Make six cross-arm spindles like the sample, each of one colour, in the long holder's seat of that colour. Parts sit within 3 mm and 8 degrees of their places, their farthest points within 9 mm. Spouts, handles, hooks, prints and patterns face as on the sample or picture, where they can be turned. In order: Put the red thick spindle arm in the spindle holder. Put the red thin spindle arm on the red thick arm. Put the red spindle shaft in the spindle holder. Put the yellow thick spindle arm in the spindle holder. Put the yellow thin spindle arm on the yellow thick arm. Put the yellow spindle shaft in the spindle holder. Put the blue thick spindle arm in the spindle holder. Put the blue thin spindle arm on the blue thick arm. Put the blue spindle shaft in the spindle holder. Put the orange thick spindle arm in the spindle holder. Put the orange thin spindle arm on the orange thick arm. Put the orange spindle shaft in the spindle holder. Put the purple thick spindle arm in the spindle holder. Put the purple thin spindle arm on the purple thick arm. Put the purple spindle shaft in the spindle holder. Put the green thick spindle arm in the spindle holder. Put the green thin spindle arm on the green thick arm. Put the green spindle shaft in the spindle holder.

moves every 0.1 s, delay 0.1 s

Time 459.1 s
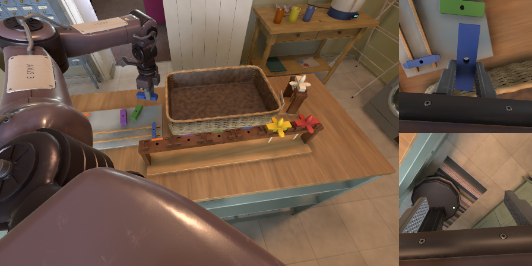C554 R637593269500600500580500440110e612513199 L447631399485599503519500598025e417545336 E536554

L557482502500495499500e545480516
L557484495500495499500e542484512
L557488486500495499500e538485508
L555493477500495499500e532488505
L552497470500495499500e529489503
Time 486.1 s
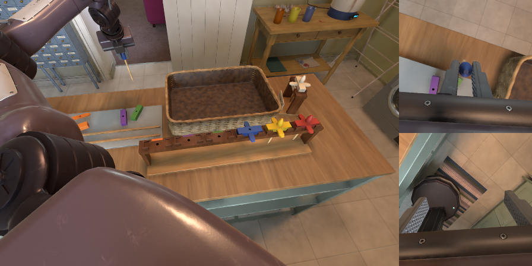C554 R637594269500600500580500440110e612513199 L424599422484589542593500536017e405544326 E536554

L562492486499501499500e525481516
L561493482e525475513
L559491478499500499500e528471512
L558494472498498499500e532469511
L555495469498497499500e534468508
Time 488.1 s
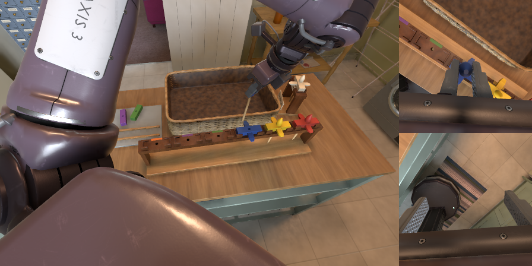C554 R637593269500600500580500440110e611513200 L539588353478594527578500562017e484499318 E536554

L506507494
hold
L498502500
hold
hold
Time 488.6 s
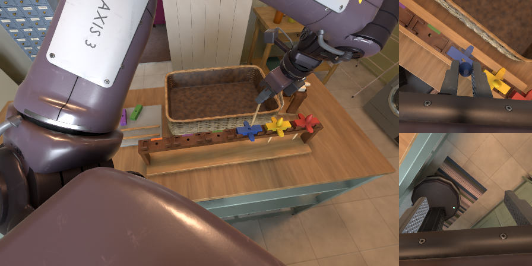C554 R637593269500600500580500440110e611513200 L544590349478594526577500564017e489500316 E536554

hold
hold
L497501500
L496502501
hold
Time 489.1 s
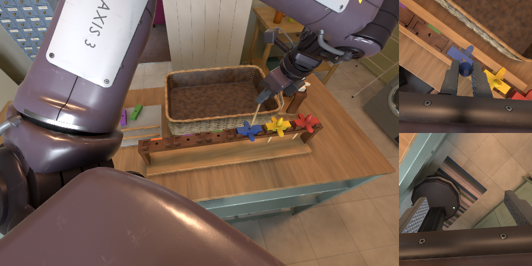C554 R637593269500600500580500440110e611513200 L544590349478594526577500564017e489500316 E536554

L497501500
hold
L498500499
L498501499
L498504498501500500500
L498508498
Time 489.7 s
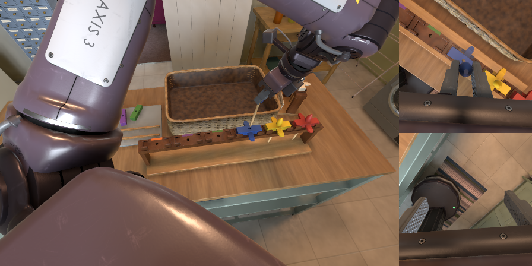C554 R637593269500600500580500440110e611513200 L543590349478594526577500564017e488500316 E536554

L498512498
L498515499
L498517500
L498519500
L498527500
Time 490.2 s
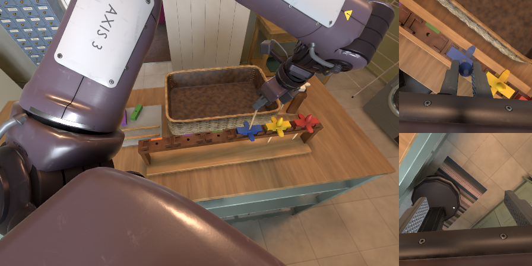C554 R637593269500600500580500440110e611513200 L543597349478594527577500564017e490502318 E536554

L498534500
L498541500
L498544500e512521508
L498539500e511519507
L498531499e507520509
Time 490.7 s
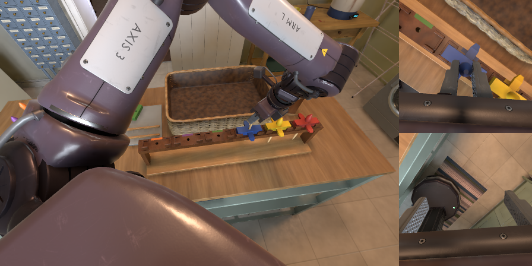C554 R637593269500600500580500440110e611513200 L543615349478594527577500564017e494511323 E536554

L498524499e504519509
L498518500e503516507
L498514500
L498512499
L498509499
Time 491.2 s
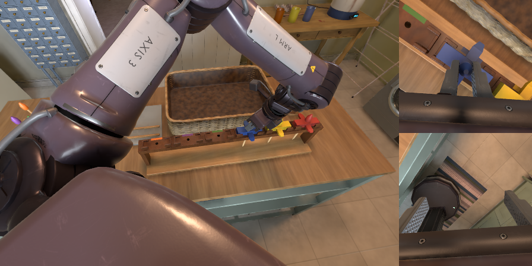C554 R637593269500600500580500440110e611513200 L543623349478594527577500564017e496518326 E536554

hold
hold
hold
L498510500
L498512500
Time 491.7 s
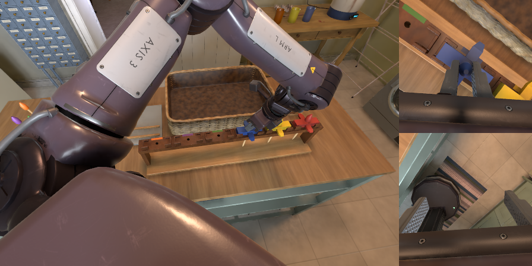C554 R637593269500600500580500440110e611513200 L543624349478594527577499564017e496519327 E536554

hold
hold
hold
L498509499
L498505499
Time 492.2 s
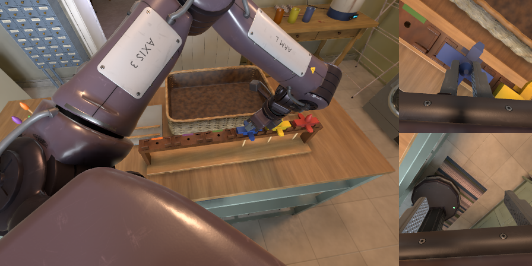C554 R637593270500600500580500440110e611513201 L544624350478594528577499564017e496519327 E536554

L498502499
L498499499
L498498499
L498498499
hold
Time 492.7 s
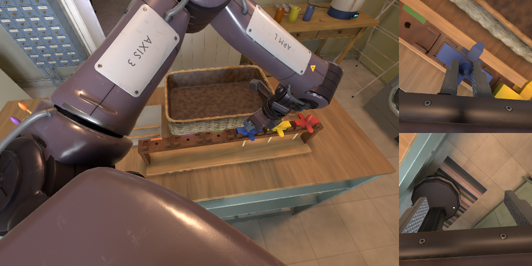C554 R637593269500600500580500440110e611513199 L543623349478594527577500564017e495518326 E536554

hold
hold
L498503500
L498504500500500500514
L498503500
hold
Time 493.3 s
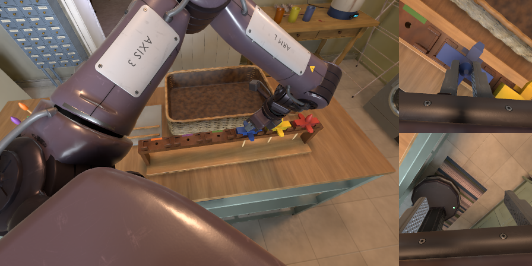C554 R637593269500600500580500440110e611513199 L543623349478594527577500564017e495518326 E536554

hold
hold
hold
L499495499
L499486499
L497475499
